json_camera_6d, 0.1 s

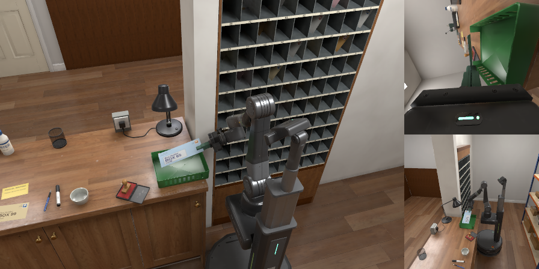R -18 76 1803, -93 37 -1, 26 67 69, 0. Camera 1385, 0 -75 -66
{"arm": {"position": [-0.018, 0.076, 1.803], "rotation": [-0.263, -0.641, 0.721, 0.262, 0.672, 0.693], "gripper": 0.000}}

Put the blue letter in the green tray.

{"arm": {"position": [-0.020, 0.081, 1.805], "rotation": [-0.263, -0.639, 0.723, 0.270, 0.670, 0.691], "gripper": 0.000}}
